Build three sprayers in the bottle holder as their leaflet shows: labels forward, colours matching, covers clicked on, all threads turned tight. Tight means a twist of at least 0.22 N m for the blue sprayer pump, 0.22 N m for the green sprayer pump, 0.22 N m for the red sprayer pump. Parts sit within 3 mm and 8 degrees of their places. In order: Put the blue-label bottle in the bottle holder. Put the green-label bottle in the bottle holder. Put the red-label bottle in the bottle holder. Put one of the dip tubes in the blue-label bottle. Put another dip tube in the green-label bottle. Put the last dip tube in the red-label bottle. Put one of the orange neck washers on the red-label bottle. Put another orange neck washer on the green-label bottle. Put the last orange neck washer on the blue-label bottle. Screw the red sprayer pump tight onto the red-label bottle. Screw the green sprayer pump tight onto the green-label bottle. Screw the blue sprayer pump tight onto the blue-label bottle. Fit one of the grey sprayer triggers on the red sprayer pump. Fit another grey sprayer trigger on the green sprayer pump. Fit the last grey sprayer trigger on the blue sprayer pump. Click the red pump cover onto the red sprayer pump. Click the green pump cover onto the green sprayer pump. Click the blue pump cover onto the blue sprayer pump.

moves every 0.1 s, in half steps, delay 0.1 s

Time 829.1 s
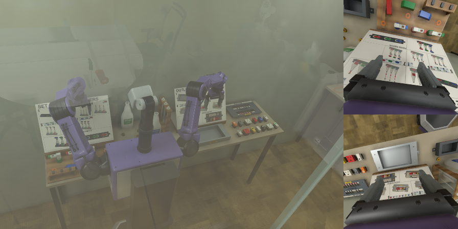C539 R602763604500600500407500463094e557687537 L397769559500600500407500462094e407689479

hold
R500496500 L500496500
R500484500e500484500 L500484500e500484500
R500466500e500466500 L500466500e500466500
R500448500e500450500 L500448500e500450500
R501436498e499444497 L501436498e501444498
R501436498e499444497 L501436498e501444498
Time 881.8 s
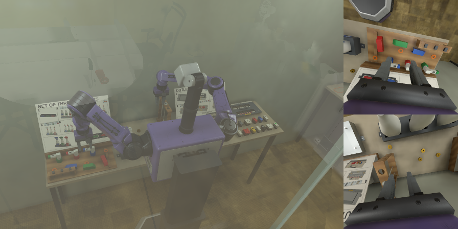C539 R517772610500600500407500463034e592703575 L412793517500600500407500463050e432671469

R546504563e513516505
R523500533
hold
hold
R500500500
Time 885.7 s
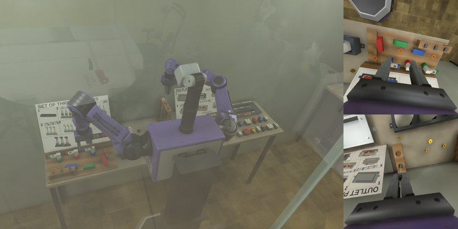C539 R526756623500600500407500463011e594698574 L412793517500600500407500463050e432671469

R500346500e463448471
R498350495e455450469
R487372466e468450467
R475402432e489448469
R461450395e516452474
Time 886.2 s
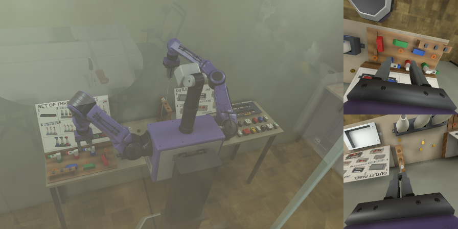C539 R525723622500600500407500463011e587687568 L412793517500600500407500463050e432671469

R455488372e529460479
R450516360
R447524356
R445526355e502472479
R446524354e492474477
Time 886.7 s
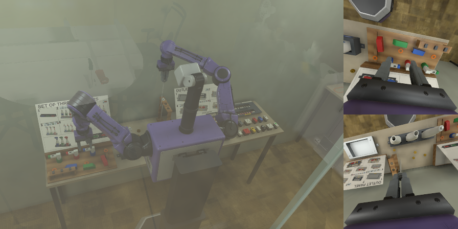C539 R515719596500600501407501463011e591678563 L413793517500600500407500463050e432671469

R449524357e483478477
R452522368e475478475
R461518393e475484480
R472514424
R484508458
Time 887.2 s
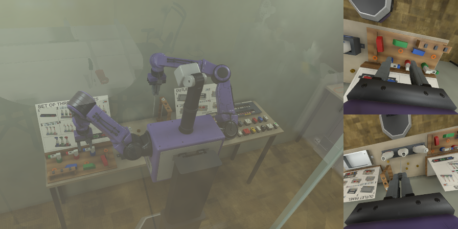C539 R505723567501600501407501463011e588672558 L412793516500600500407500463050e432671469

hold
hold
hold
R501510498
R501520498
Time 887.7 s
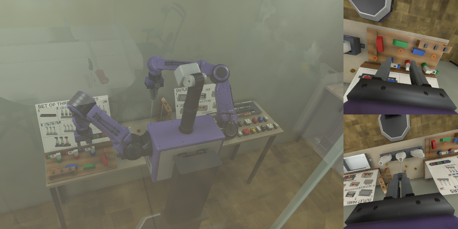C539 R503724561500600500407500463011e586671557 L412793517500600500407500463050e432671469

R501538498
R500552500
R500578500e498528526
R500602500e497538532
R502620501e493546535
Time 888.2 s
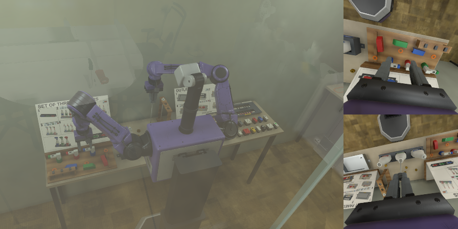C539 R502733561500600500407500463011e586674559 L412793516500600500407500463050e432671469

R502626501e490546531
R500626500e487548529
R500624500e483550527
R500612500e482548525
R501596498e485542519
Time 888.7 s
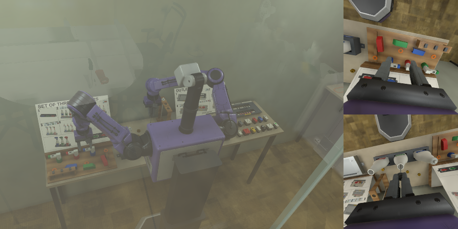C539 R502760561501600500407501463011e583684566 L412793517500600500407500463050e432671469

R500568500
R501546498
R500532500
R501526498
hold
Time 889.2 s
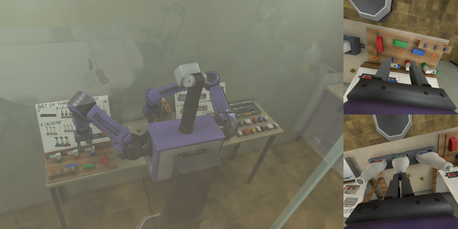C539 R503775561501600500407500463011e581691569 L412793517500600500407500463050e432671469

R502508501
hold
hold
R500500500500500500523
hold
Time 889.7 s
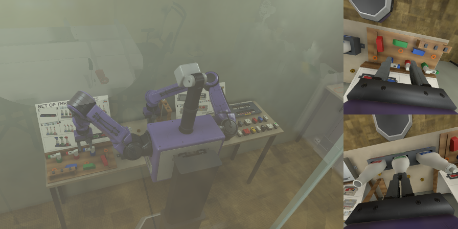C539 R503777561500600500407500463011e580692569 L412793516500600500407500463050e432671469

hold
hold
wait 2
R500480500
R502462505e513488498
R509452534502500501500e526488502
